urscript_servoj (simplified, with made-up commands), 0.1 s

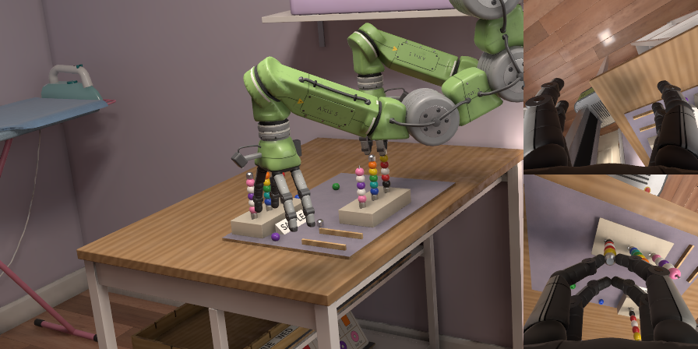R joints -22 -22 76 60 118 150 35, 441 -54 149, 0 0 -100, -26 97 0, 12, tips 18 -14 146, 18 13 146, -18 7 144, -18 -7 143. L joints 36 -15 71 60 113 156 -136, 408 435 157, 0 -1 -100, 84 -54 0, 126, tips 18 74 147, 18 -74 147, -18 -74 147, -18 74 147. Torso joints 692. Base. Camera -432 1773 676, 53 -80 -27, -85 -52 -11
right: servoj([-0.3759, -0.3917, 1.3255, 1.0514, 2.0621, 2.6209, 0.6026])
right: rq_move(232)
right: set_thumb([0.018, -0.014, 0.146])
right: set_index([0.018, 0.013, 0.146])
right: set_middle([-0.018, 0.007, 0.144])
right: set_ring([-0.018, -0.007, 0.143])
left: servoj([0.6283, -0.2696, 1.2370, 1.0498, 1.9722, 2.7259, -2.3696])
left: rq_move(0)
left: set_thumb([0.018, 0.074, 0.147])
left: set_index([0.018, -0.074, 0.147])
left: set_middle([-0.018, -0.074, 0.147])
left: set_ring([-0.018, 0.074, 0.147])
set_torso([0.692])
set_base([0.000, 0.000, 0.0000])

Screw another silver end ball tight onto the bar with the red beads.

right: servoj([-0.3518, -0.4003, 1.3194, 1.0690, 2.0539, 2.6292, 1.0867])
right: rq_move(255)
right: set_thumb([0.018, -0.009, 0.144])
right: set_index([0.018, 0.005, 0.143])
right: set_middle([-0.018, 0.006, 0.143])
right: set_ring([-0.018, -0.006, 0.143])
set_base([0.000, 0.000, -0.0001])
